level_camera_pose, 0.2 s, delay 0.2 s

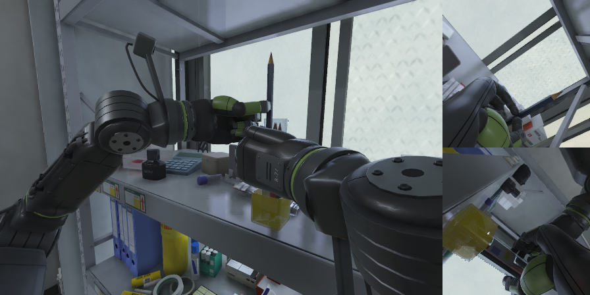R 87 56 320, 39 -9 92, -92 0 39, 32, tips 15 23 124, 24 69 125, 6 70 125, -10 43 56, -22 42 51. L 85 -20 321, 98 -6 -19, -19 -3 -98, 0, tips 18 -35 106, 19 -54 108, 7 -44 66, -10 -42 58, -22 -41 53. Camera 1494, 0 14 99, 100 0 0
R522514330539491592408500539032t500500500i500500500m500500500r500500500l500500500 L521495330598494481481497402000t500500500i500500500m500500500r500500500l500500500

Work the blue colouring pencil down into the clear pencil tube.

R522514330539491592408500539017t501511498i500494499m500495498 L521494330598494481481497402000t501496499i501504499
